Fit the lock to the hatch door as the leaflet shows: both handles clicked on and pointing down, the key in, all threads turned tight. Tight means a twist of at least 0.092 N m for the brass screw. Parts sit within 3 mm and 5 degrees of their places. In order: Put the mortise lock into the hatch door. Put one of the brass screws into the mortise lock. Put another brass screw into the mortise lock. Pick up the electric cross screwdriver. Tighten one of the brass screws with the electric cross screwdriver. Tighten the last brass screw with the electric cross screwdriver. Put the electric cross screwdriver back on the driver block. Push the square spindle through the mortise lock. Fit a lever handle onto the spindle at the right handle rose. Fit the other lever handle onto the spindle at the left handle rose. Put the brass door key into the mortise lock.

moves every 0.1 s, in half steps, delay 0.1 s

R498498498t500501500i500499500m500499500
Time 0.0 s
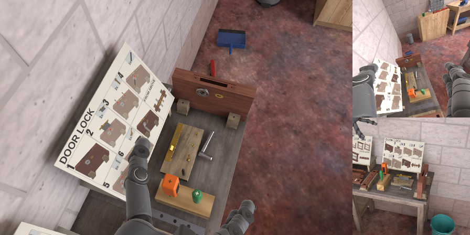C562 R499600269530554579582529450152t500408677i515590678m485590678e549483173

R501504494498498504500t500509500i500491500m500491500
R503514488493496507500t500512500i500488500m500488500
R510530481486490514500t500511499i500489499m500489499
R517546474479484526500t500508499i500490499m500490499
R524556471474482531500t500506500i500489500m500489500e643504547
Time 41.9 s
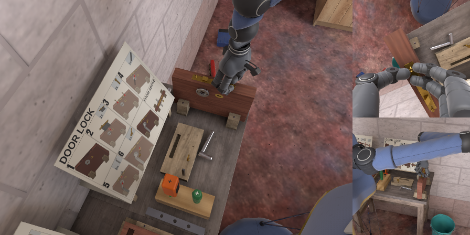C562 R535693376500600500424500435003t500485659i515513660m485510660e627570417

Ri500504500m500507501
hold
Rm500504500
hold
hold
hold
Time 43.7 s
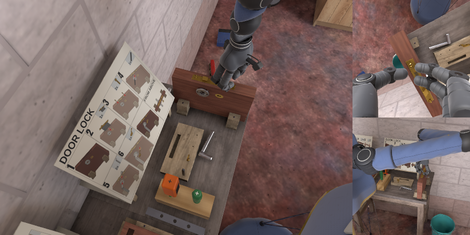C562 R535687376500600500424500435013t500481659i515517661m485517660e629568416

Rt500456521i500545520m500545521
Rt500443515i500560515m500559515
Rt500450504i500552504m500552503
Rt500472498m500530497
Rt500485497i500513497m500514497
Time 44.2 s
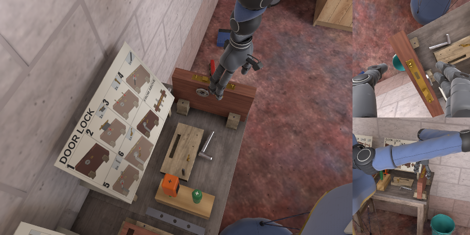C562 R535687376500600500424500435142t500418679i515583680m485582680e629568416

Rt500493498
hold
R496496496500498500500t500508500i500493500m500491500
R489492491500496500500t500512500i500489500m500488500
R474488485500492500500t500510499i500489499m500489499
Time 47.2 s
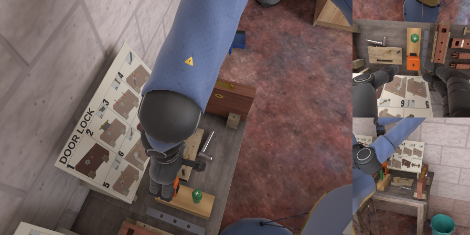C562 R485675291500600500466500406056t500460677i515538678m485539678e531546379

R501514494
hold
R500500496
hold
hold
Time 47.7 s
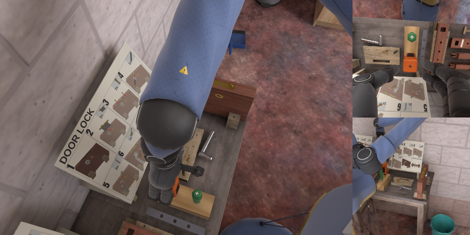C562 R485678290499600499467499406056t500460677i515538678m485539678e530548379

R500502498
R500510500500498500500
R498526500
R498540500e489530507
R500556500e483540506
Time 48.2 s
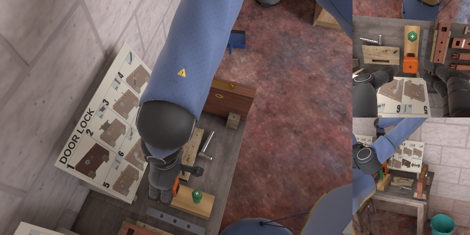C562 R485682291499600499467499405056t500460677i515538678m485539678e528553379

R500562498e481548508
R500566498e481552508
R500564498e483554508
R500554496e485546506
R500540496e491536507
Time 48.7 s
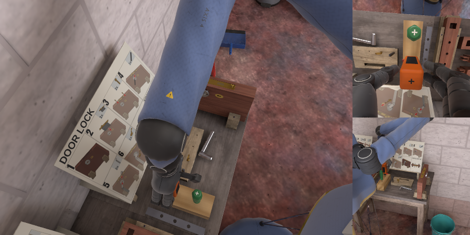C562 R485698291499600499467499406056t500460677i515538678m485539678e523563380

R500524498e497524508
R502512498e500514504
Re503504506
R500500496
hold
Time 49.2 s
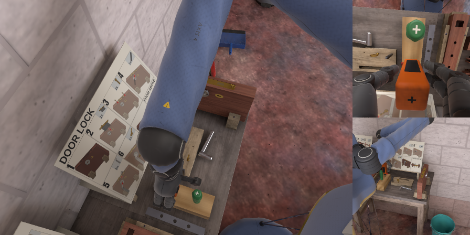C562 R485705291499600499467499405056t500460677i515538678m485539678e521568380

Rt500505500i500496500m500496500
Rt500506500i500495500m500495500
Rt500506500i500495500m500495500
Rt500506500i500495500m500495500
Rt500506500i500495500m500495500
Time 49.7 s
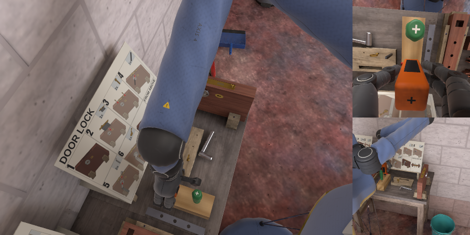C562 R485705291499600499467499405047t500465677i515534678m485534678e521568380

Rt500506500i500495500m500495500
Rt500501500i500499500m500495500
Rt500512496i500492498m500492498
Rt500523491i500483495m500484495
Rt500532486i500476492m500477492
R500496498m500477492
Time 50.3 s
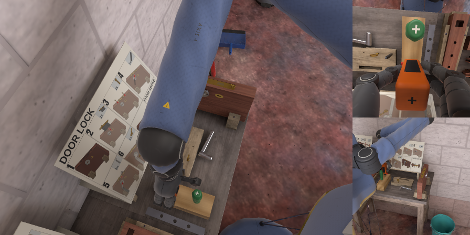C562 R485705291499600499467498405036t500471676i515530678m485530678e521569380

R500496498500500500500i500476492m500476492
hold
hold
R500486496
R500472496
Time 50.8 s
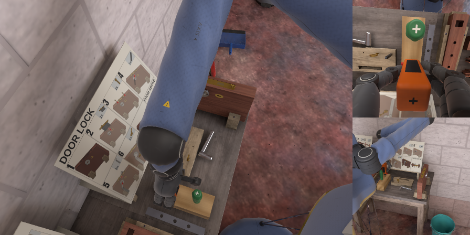C562 R485705291499600498467498405035t500472676i515530678m485530678e521568380

R500450496
R502430498e526452505
R502414498e532434502
R502406500e540432505
R508412515e552442516
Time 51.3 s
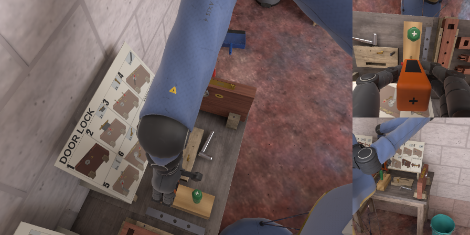C562 R485691291499600498467498405035t500472676i515530678m485530678e526558380

R518422534e565450528
R530438556e581462544
R538450575e595476551
R545458584e606482557
R544460588e611484551
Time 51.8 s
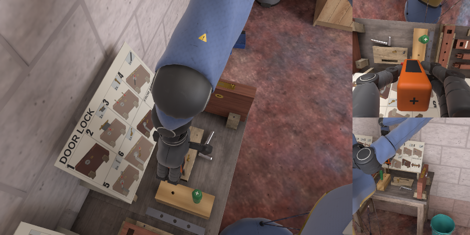C562 R491672304499600499468498405035t500472676i515530678m485530678e546545389

R546460590e615488548
R546460588502500498500e614494544
R548462590e616496540
R548466588502500498500e615500536
R552466589t500529488i500475491m500475491e614504527
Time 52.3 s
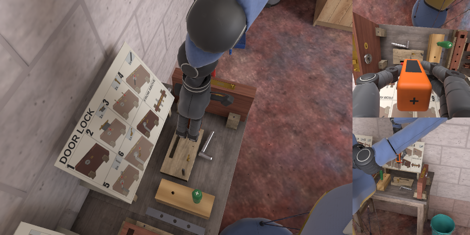C562 R504663329499600498468498405035t500472676i515530678m485530678e577541402

R556466587e616508524
R561466584502500498500e616514522
R563466580e615514516
R567466580e616518510
R565464578e612524507
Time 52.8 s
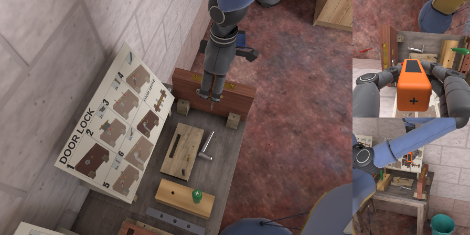C562 R521654355499600499468498405035t500472676i515530678m485530678e617545409

R562470574e602526504
R557476567e587526500
R542488551e561510493
R528500536504500496500e541494493
R512506516e519488494
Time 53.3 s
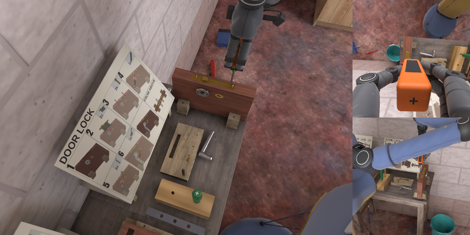C562 R536649373499600499468498405035t500472676i515529678m485530678e637548408

R504508502e509490495
Re506494497
hold
hold
R500498498
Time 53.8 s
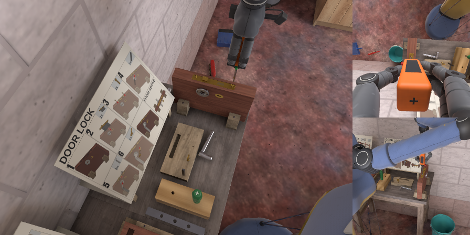C562 R537651375500600500468500405035t500472676i515529678m485530678e638546407

R500500498500500502500
R500502498498500502500
R500502498496500502500
R500504498
R500504498
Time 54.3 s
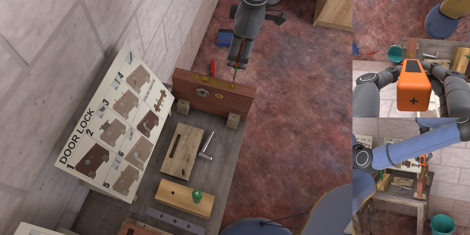C562 R537652375499600498468498405035t500472676i515529678m485530678e639548408

R500504496
R500502496500500500500
R500500496
Re506502501
hold
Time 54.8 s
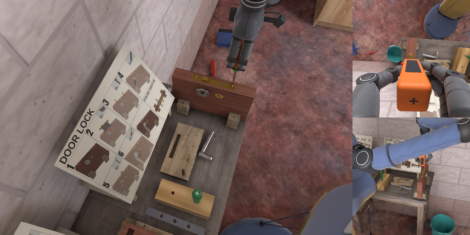C562 R537654375499600498468498405035t500472676i515529678m485530678e639549408

hold
hold
R498498498
R498502498
R500506496
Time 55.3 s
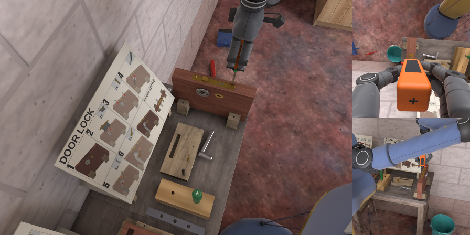C562 R537655375499600498468498405035t500472676i515529678m485529678e638549408

R500508496
hold
R502506496
hold
hold
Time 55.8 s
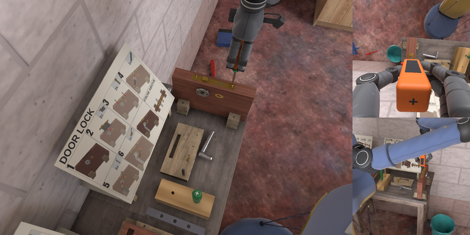C562 R537655375499600498468498405035t500472676i515529677m485529678e639549409

hold
hold
R500504496
R500506496
hold
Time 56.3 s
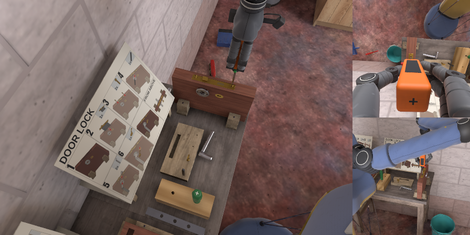C562 R537655375499600498468498405035t500472676i515529677m485529678e638549409

hold
hold
hold
R500506496
hold
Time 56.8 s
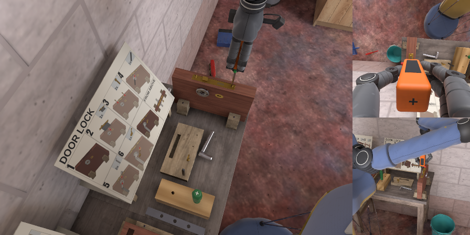C562 R537656375499600498468498405035t500472676i515529677m485529678e638549409

hold
hold
R502506496
hold
hold
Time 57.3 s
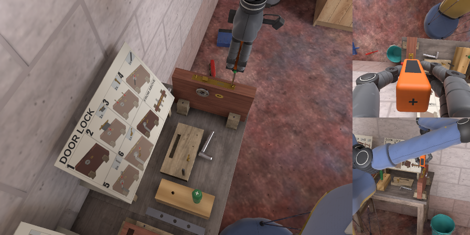C562 R537656375499600498468498405035t500472676i515529677m485529678e638550409

hold
R501506494
hold
hold
R502506496
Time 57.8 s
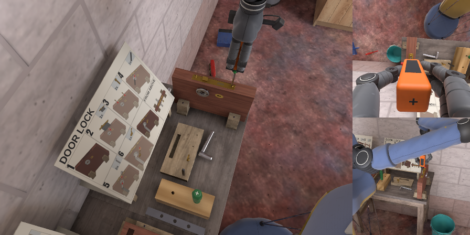C562 R537656375499600498468498405035t500472676i515529677m485529678e638550409

hold
Rt500529489
R500506496
hold
hold
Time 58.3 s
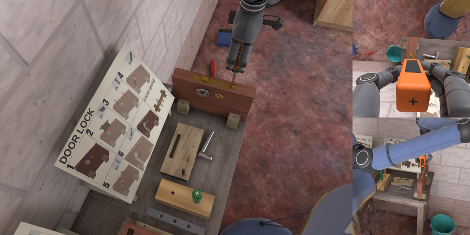C562 R537657375499600498468498405035t500472676i515529677m485529678e638550409

R500506496
hold
R503506494
hold
hold
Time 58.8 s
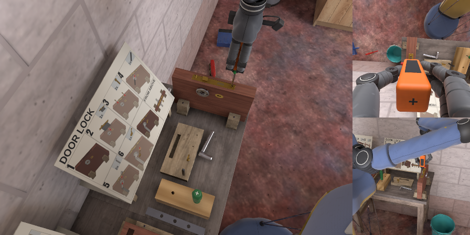C562 R537657375499600498468498405035t500472676i515529677m485529678e638550409

R500506496
hold
R500506496
hold
hold
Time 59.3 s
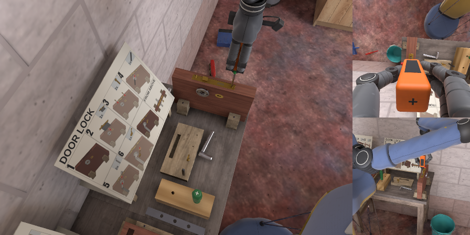C562 R537657375499600498468498405035t500471676i515529677m485529678e638550409

hold
Rt500529489m500474490
hold
hold
hold
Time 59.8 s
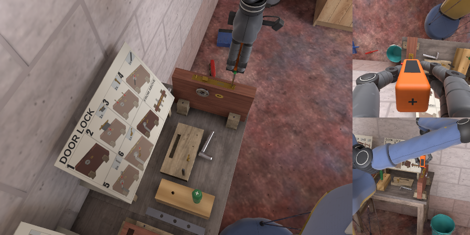C562 R537657375499600498470498405035t500471676i515529677m485530678e638550409

hold
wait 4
R500504496498502500500
R500502496498500500500
R502498496500496500500
R500490496500494500500
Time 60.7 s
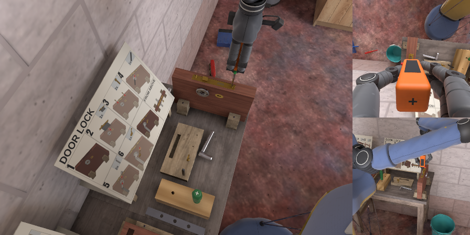C562 R537657375499600498473498404035t500471676i515529677m485529678e638550409

R494476497
R484462500
R465460506
R444466514500502500500e460476495
R423472523500504500500e440472495
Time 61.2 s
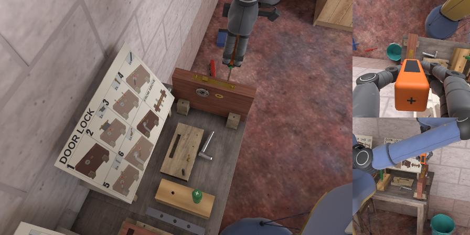C562 R529650378499600497473497404035t500471676i515529677m485529677e632545408

R412480528500506502500e432480498
R412488526500506502500e434488500
R423492523502506502500e438492499
R444500516e454500501
R463506510502502502500e470506502
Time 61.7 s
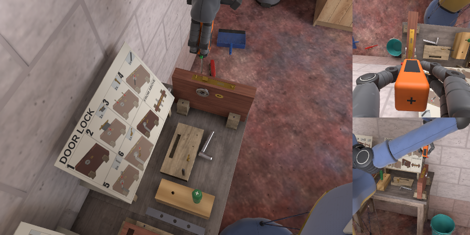C562 R509648385499600497469497405035t500471676i515529677m485529677e616541407

R484510502e487510505
R496508498e497510506
R500502496e504508504
Re504506502
hold
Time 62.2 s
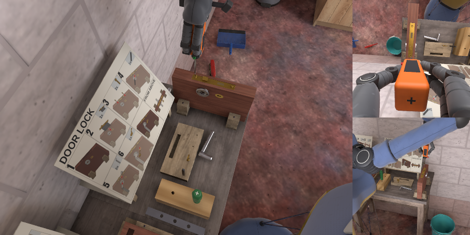C562 R506651386499600497468497405035t500471676i515529677m485529677e611541407

hold
R500498498
hold
R500502496502502500500
R502504496
R502506496502502498500
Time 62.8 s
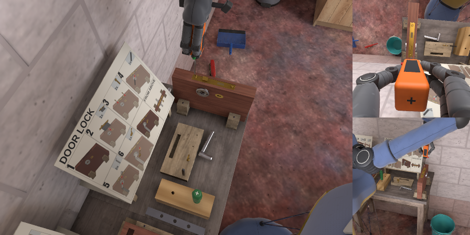C562 R506652386498600498467498405035t500471676i515529677m485529677e611542407

R500506496
R500506496502500498500
R500504498
R500502496502500500500
R500502496
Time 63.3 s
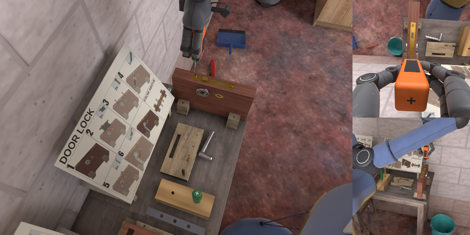C562 R506654386500600499467499406035t500471676i515529677m485529677e609542408

hold
R500500498
hold
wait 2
R500502496
R500504496
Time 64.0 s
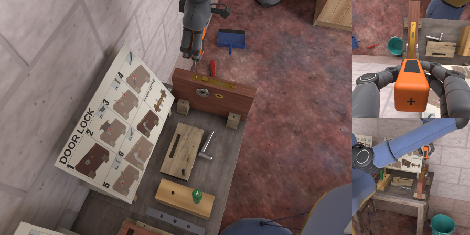C562 R506655386499600500467500406035t500471676i515529677m485529677e609543408

hold
R500506496
hold
hold
hold
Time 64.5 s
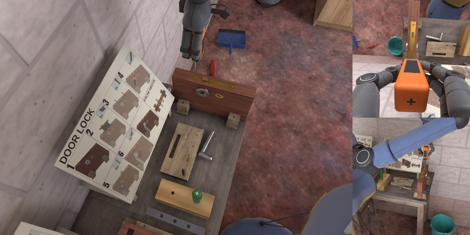C562 R506655386499600500467500406035t500471676i515529677m485529677e609543408

hold
R502506496
hold
hold
hold
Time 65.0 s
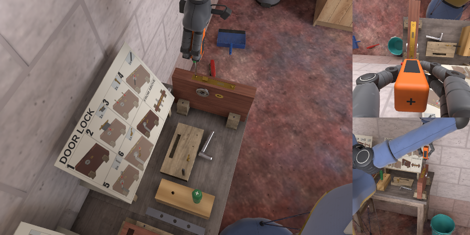C562 R506655386499600500467500406035t500471676i515529677m485529677e609543408

hold
R500506496
hold
hold
hold
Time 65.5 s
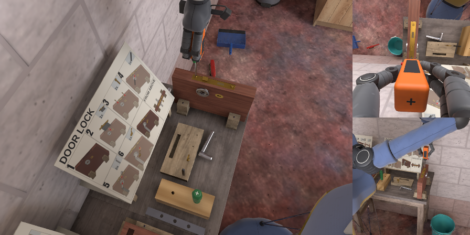C562 R506656386499600500467500406035t500471676i515529677m485529677e609543408

hold
R500506496
hold
hold
hold
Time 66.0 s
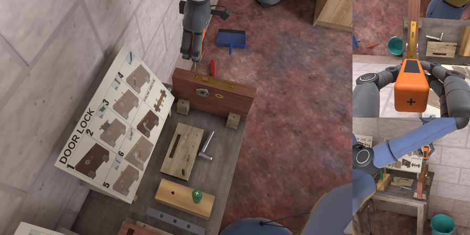C562 R506656386499600500467500406035t500471676i515529677m485529677e609543408

R500506496
hold
R502506496
hold
hold
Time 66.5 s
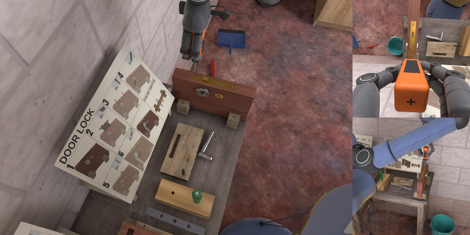C562 R506656386499600500467500406035t500471676i515529677m485529677e609544408

R500506496
R500506496
hold
hold
R500506496
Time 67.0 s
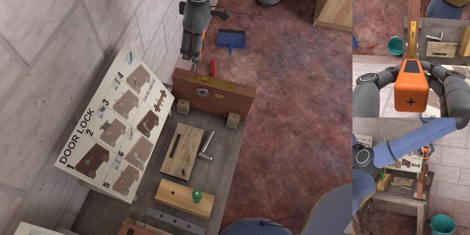C562 R506657386499600500467500406035t500471676i515529677m485529677e609544408

hold
R502506496
R502506496
hold
R500506496
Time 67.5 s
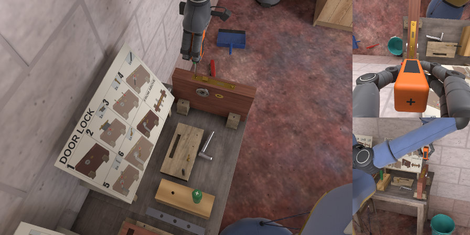C562 R506657386499600500467500406035t500471676i515529677m485529677e609544408

R500506496
hold
hold
hold
Ri500478493m500475491
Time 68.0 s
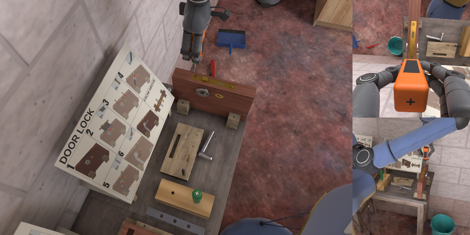C562 R506657386499600500468500405035t500471676i515528677m485529677e609544408

R500508496
hold
R500506496
hold
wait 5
R502506496500502500500
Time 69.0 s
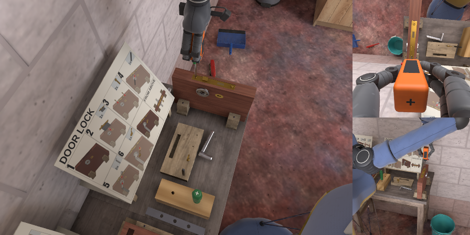C562 R506657386499600500469500405035t500471676i515528677m485529677e608544408

R502504496500498500500
R502496496500496500500
R501488494500496500500
R498478484500496500500
R495470471
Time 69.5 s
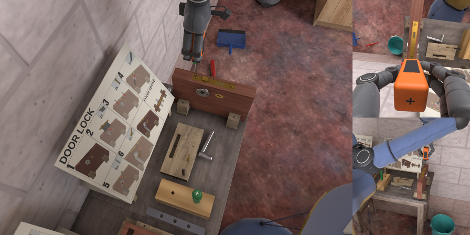C562 R506657386500600500473500404035t500471676i515529677m485529677e608543408

R490476448
R485490426e470490495
R480506409500502502500e459492493
R477516401e447496492
R478522395500502502500e437500491
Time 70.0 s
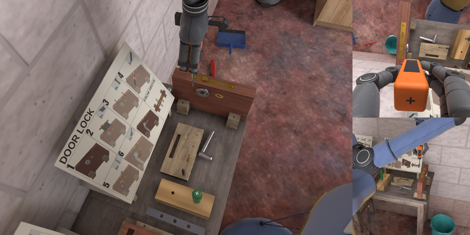C562 R502654371499600501473500404035t500471676i515529677m485529677e601540406

R478522393e431502488
R478520393498502500500e427502485
R476520393e423502483
R476518393498502500500e420502479
R478518393498504500500e418504476
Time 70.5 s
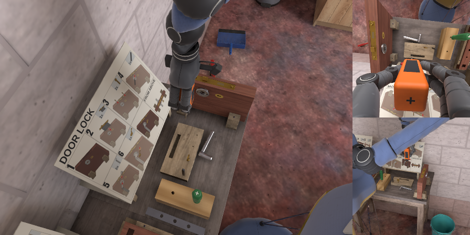C562 R495661340499600501471501404035t500471676i515529677m485529677e575538399

R478520393e417506472
R476518393498502502500e415508468
R478520393e414510464
R478520395498502502500e414512460
R479522401e416516458
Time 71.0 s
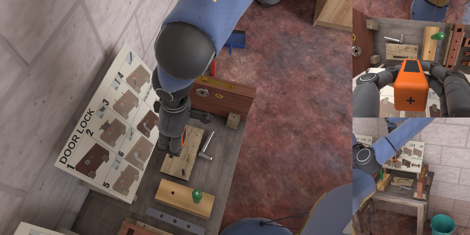C562 R490667314499600501468500405035t500471676i515529677m485529677e554538390

R481526407e420520458
R485536426498502500500e432528466
R490546450e446538480
R495550473e464542496
R499550490e475542503
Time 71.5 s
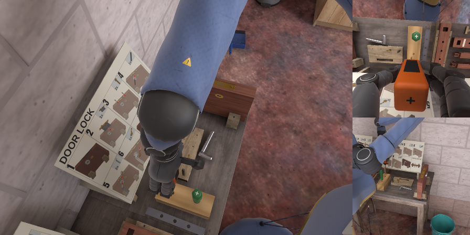C562 R485678292499600500467500406035t500471676i515529677m485529677e530546378

R500536498e487532507
R500520496e495520507
R500506496e501510506
Re504504504
hold
